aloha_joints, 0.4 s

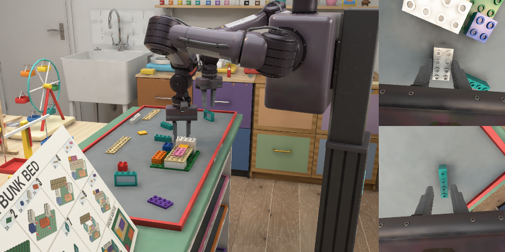R joints 113 52 -126 101 -70 10 -11, 484 -292 78, 1 0 -100, -54 -84 -1, 29. L joints 99 13 -115 95 -67 7 110, 449 23 32, 0 0 -100, 88 48 0, 34. Torso joints 686. Base. Camera -184 1219 530, 43 -85 -32, -89 -45 0
[1.731, 0.233, -1.999, 1.663, -1.167, 0.116, 1.926, 0.31, 1.976, 0.910, -2.199, 1.768, -1.220, 0.175, -0.186, 0.27, 0.686, 0.000, 0.000, 0.000]

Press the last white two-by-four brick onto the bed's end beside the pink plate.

[1.736, 0.235, -1.996, 1.667, -1.170, 0.119, 1.928, 0.19, 1.976, 0.910, -2.199, 1.768, -1.220, 0.175, -0.185, 0.27, 0.686, 0.000, 0.000, 0.000]
